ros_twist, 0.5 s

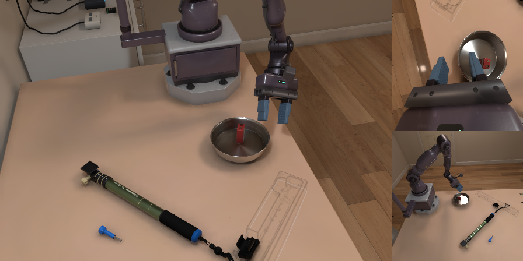R 319 116 84, 65 -28 -71, -8 -95 31, 44. Camera 1048 -197 730, -74 12 -66, 20 98 -4

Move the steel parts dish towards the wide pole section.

twist: {linear: {x: 0.016, y: -0.024, z: -0.072}, angular: {x: 0.00, y: 0.00, z: 0.00}}
gripper: {position: 0.044}
